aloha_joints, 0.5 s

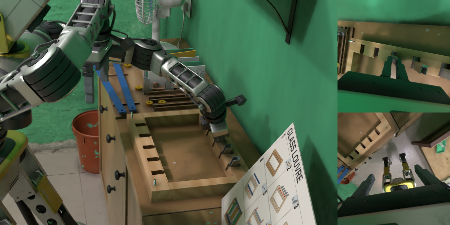R joints 125 21 -83 111 128 -95 94, 278 -25 326, 0 0 -100, 0 -100 0, 110. L joints 79 22 -86 65 -128 99 61, 583 237 73, 15 50 -85, 37 -83 -42, 13. Torso joints 376. Base. Camera 638 -1161 941, -13 86 -50, 98 18 5
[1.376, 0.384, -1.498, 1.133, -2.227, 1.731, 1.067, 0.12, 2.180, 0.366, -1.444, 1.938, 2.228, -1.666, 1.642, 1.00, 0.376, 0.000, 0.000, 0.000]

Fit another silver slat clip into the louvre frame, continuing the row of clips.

[1.377, 0.385, -1.499, 1.136, -2.227, 1.732, 1.069, 0.25, 2.180, 0.366, -1.444, 1.937, 2.229, -1.667, 1.641, 1.00, 0.376, 0.000, 0.000, 0.000]
